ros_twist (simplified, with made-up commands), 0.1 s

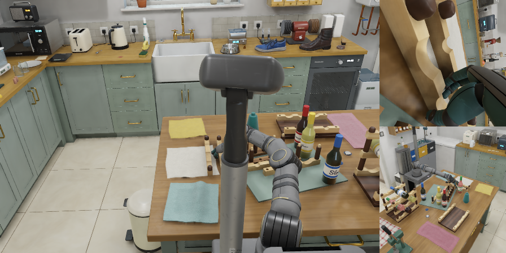R 681 110 15, 48 1 -88, -3 100 -1, 30, tips 13 18 104, 19 61 105, 5 61 105. Base. Camera -539 232 908, 86 2 -51, 0 -100 -4

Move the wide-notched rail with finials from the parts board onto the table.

twist: {linear: {x: -0.004, y: -0.002, z: 0.010}, angular: {x: 0.00, y: 0.00, z: 0.00}}
gripper: {position: 0.033}
thumb: {thumb_x: 0.000, thumb_y: 0.000, thumb_z: 0.000}
index: {index_x: 0.000, index_y: 0.000, index_z: 0.000}
middle: {middle_x: 0.000, middle_y: 0.000, middle_z: 0.000}
cmd_vel: {linear: {x: 0.000, y: 0.000}, angular: {z: 0.00}}
